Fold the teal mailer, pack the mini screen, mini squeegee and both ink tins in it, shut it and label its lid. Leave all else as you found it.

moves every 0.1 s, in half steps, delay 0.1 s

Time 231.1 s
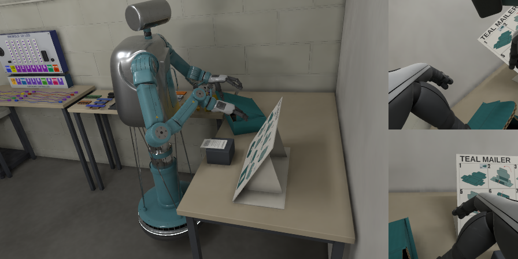C529 R534667582547578541574490433096t515488623i521601626m504606625e444653526 L531652615553584484420555524096t514511623i521394624m504394625e483652698

R519488504484470516500 L483556496501500506500t501502499e483512508
R517488506484468516500 L488558499503500506500t502502499
R519488506486468516500 L490556499502500504500
R519488506486470516500 L492554499500500504500t501503498
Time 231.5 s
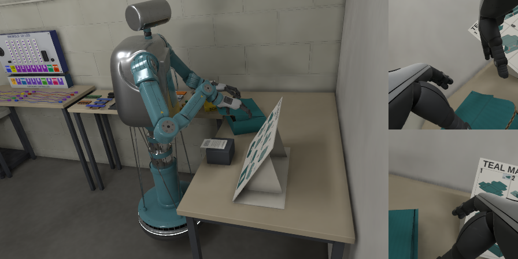C529 R537665583528587540588493453096t515488623i521601626m504606625e454646522 L528664614549586486417551524096t516512623i521394624m504394625e478655698

R519488506488470516500 L494534499t500504498
R519488508488468516500 L498512500
R519490508490466515500
R519490510490466515500 Lt500502499
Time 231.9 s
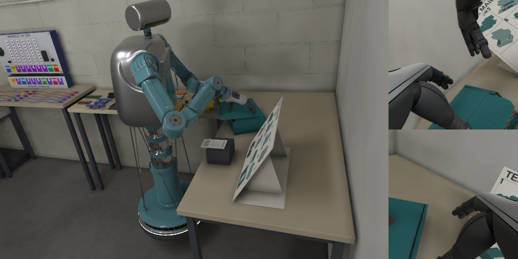C529 R540663584509593535597500476096t515488623i521601626m504606625e464640520 L527670614548587486417550524096t516515621i521394624m504394625e475657698

R519492510492466515500
R519492510492466515500 Lt499502499
R519492510492466515500
R520494512494466515500
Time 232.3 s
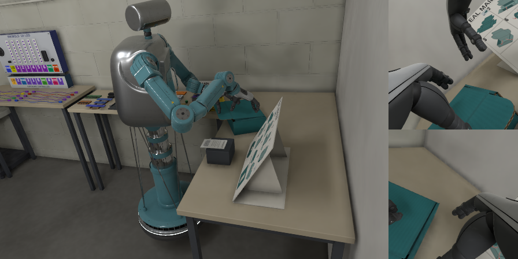C529 R544661586490595529599511500096t515488623i521601626m504606625e473635522 L527670614548587486417550524096t515516620i521394624m504394625e475657699

R522494514495466513500
R522496514495466513500
R522496516497464510500
R522498518499464510500 Lt499501500
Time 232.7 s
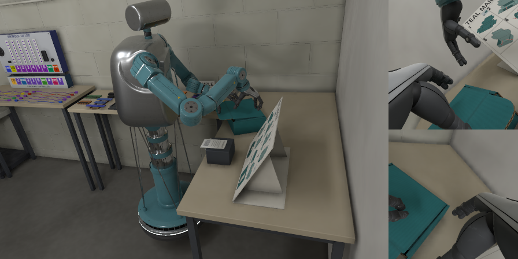C529 R547661588475594522595520522096t515488623i521601626m504606625e482631527 L527670614548587486417550524096t515516620i521394624m504394625e475657698

R520500518499464508500
R520500520501464506500
R523502521503462506500
R523504521504462504500
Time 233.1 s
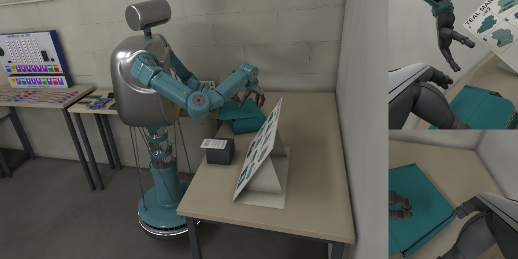C529 R552660592463592512583527550096t515488623i521601626m504606625e490628535 L527670614548587486417550524096t515517620i521394624m504394625e475657698

R523504523504462500500
R523506525506464497500
R521508528507464495500
R521510528507464491500
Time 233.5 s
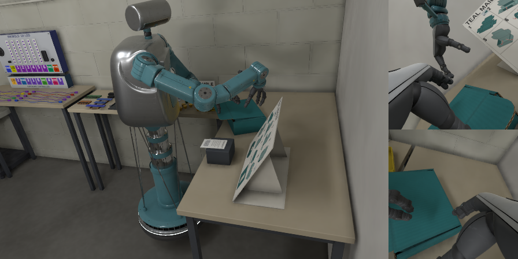C529 R557661597460592505566524571096t515488623i521601626m504606625e497625545 L527670614548587486417550524096t515517620i521394624m504394625e475657698

R521512528507464487500
R522514530507466487500
R522514530508468483500
R520516530508468481500
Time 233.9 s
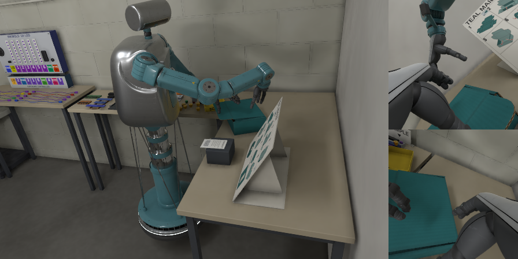C529 R561664603467595501546515587096t515488623i521601626m504606625e502622554 L527670614548587486417550524096t515517620i521394624m504394625e475657698

R520516530505470477500
R518516532505470475500 Lt500499500
R518518532505472475500
R518518532505474473500
